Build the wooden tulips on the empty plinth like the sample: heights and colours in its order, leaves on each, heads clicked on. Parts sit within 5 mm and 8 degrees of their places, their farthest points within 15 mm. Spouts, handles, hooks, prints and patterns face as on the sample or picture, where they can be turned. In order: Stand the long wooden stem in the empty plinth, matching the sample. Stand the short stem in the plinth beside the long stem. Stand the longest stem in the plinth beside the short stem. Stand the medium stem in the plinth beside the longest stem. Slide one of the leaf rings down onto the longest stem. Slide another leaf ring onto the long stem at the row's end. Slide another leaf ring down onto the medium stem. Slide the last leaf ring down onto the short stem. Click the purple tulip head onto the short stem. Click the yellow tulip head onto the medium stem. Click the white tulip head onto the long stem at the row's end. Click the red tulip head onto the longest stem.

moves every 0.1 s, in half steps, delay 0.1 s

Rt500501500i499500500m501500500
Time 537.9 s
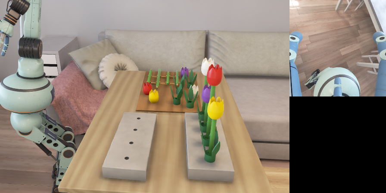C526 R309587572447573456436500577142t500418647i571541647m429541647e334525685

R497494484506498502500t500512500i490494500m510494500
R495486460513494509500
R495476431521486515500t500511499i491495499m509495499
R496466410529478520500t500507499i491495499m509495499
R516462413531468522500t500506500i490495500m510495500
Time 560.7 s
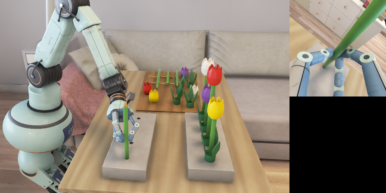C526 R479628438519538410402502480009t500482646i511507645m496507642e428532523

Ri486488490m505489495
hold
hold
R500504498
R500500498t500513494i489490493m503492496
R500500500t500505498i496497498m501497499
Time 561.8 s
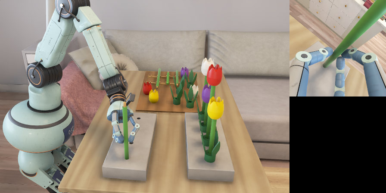C526 R479628437519539410402501480016t500479647i513510645m495510642e427532523

Rt500497500i507502502m487502504
Rm491501502
Rt500501500m495501501
R500498504
R497494512m498500501
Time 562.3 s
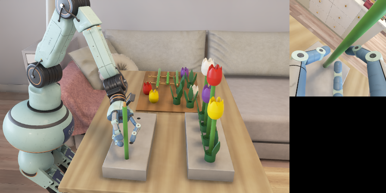C526 R479628437519539410402501480033t500475647i522513647m480512646e427532523

R495490522
R495486538500500498500
R496482556502502496500
R501480578505506488500
R508482593509510481500
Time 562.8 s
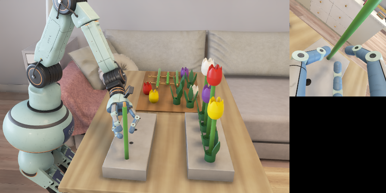C526 R478625448519540410402504481034t500475647i522513647m478512647e424528528

R515484601514514471500
R519488604519518463500
R523490604521522455500
R525492604526528450500
R527494602526530448500
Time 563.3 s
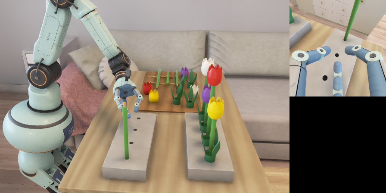C526 R483621478520548415409542503034t500475647i522513647m478512647e416523540

R531496602528532448500
R531496600527532450500
R531496602527534450500
R531498604527536450500
R531500602527538450500
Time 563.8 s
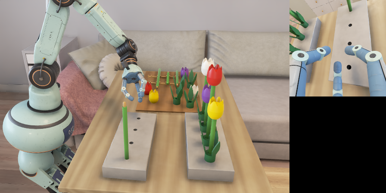C526 R489620504520558421440571537034t500475647i522513647m478512647e415523544

R533498602527540452500
R533500602527540454500
R533500602527540454500
R535500603527542456500
R535502603527544458500
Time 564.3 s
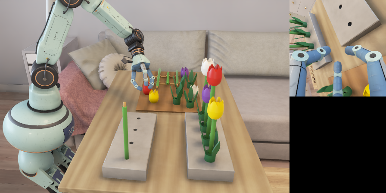C526 R498620532521568430492573568034t500475647i522513647m478512647e419525550

R533502601527544460500
R533502601527544460500
R533504601527546460500
R533504599527546462500
R535504601527546464500
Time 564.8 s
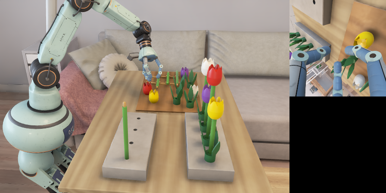C526 R506621560520577439547547575034t500475647i522513647m478512647e427530559

R533506599526548466500
R533506601528550466500
R533508599526550468500
R533508599526550468500
R535510599526550470500
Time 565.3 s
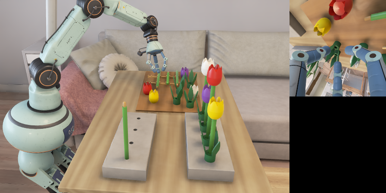C526 R515623587520584450586510550034t500475647i522513647m478512647e435539571

R535512599526552472500
R535518599526550474500
R535520597524544478500
R534526595519536483500
R534534589513528487500
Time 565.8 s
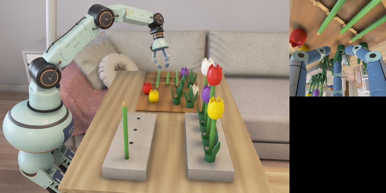C526 R524627615520590461598481505034t500475647i522513647m478512647e444554585

R531544576509520491500
R526550558506512494500
R518548533
R509538511
R504520502
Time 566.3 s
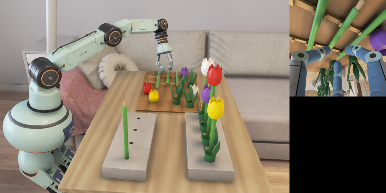C526 R530639630519591464597476490034t500475647i522513647m478512647e451580598

R502506500
hold
hold
R500516496
R502532494
R502540494
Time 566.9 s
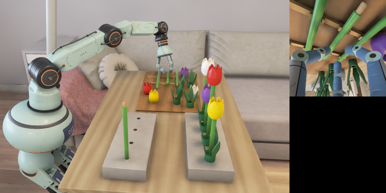C526 R530643630520591464597476491034t500475647i522513647m478512647e451581598

R502540494
R502530496
R502522498
hold
R500504500
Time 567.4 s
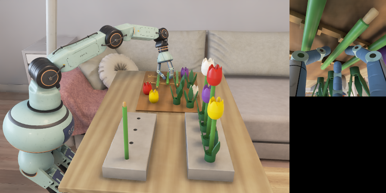C526 R531651629520591464597476491034t500475647i522513647m478512647e452582597

hold
Rt500505500i495497500m505498500
R500500500
Rt500505500i495497500m505497500
Rt500505500i495497500m505497500
Rt500505500i495497500m505497500
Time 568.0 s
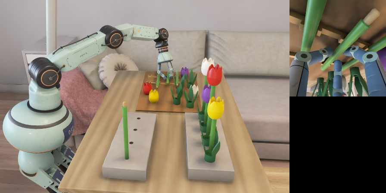C526 R531651629520591464597476491023t500480647i517510647m483510647e452582597

Rt500503500i495497500m505497500
Rt500502499i497498499m502498499
Rt500504498i496496497m504497497
R500496500
R500486500t500505498
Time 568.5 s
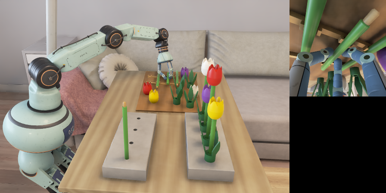C526 R531651629520591464597476491017t500482647i513508647m487508646e452582597

R500458498t500504498i498497498m501498499
R498422496
R499410492
R497424490500502500500i499497499m499498500
R499448492
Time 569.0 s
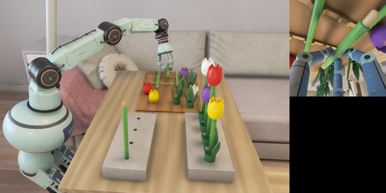C526 R531635628520591464597475491016t500482647i513508646m488508646e451577596

R498478496
hold
Rt500505498i500497500
hold
R500490494
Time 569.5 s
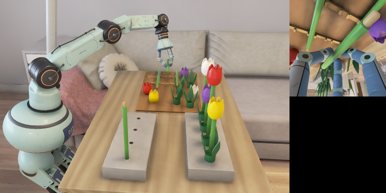C526 R531631627519591464596475490016t500482647i513508646m487508646e450575595

R499472486
R496454466502502496500
R494442443505504492500
R489436423507506488500
R486438411509508487500
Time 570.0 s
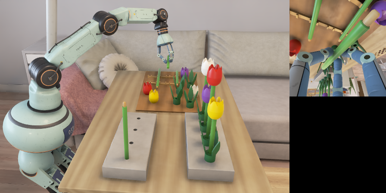C526 R530620618522591465595472488016t500482647i513508646m487508646e448563589

R484444405513512483500
R482450405515514479500
R480454404518516477500
R479458402518516475500
R479462396520516475500
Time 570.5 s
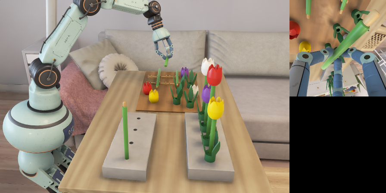C526 R526606592536590475586457472016t500482647i513508646m487508646e432535567

R477466398519514479500
R475470398521514479500
R475474398521514479500
R473476396523516480500
R471480396523514480500
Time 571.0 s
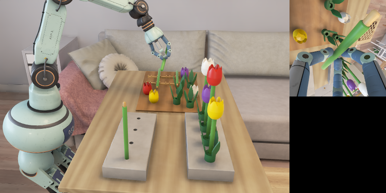C526 R520598564552584487571449451016t500482647i513508646m487508646e411521548

R471484396523514482500
R469486396525514482500
R469490400525512484500
R471494404523510486500
R472498406523512486500
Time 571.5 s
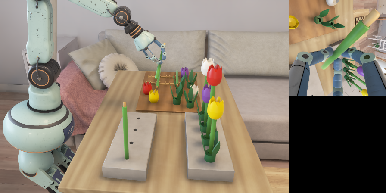C526 R513594537565576499555452432016t500482647i513508646m487508646e392517543

R470502410523512486500
R468504408523510486500
R466506405527508486500
R467510399529508486500
R465512397529508484500
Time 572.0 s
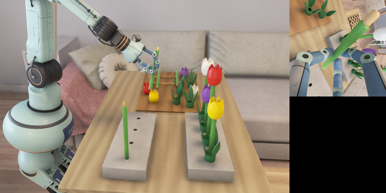C526 R504594512575566510543464417016t500482647i513508646m487508646e389516546

R465516399529508486500
R461520397531508486500
R461524399531508486500
R461530403529506488500
R460532405527504490500
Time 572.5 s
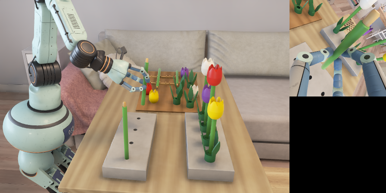C526 R494599484583551522533485407016t500482647i513508646m487508646e402519534

R458538407524504494500
R458544409520502495500
R463548419514502495500
R469548432508502497500
R479542456
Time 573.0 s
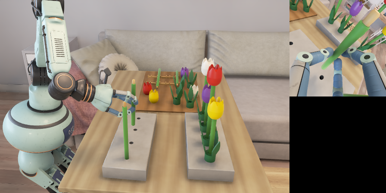C526 R484610461586541529531501405016t500482647i513508646m487508646e409528509

R489536479
R496522494
hold
hold
hold
R502510502500500498500
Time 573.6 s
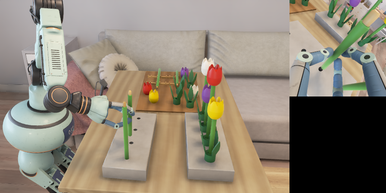C526 R482616456587541529531501405016t500482647i513508646m487508646e410532501

R502522502
R502528502500500498500
R500530502500500498500
R500524502500500498500
R500520500
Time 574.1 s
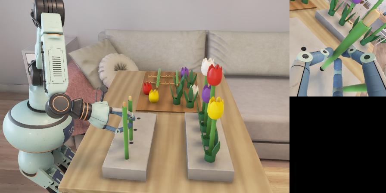C526 R482622457587539529531501405016t500482647i513508646m487508646e412535497

R500516500
R500512500
R500510500
R500508500
R500506500
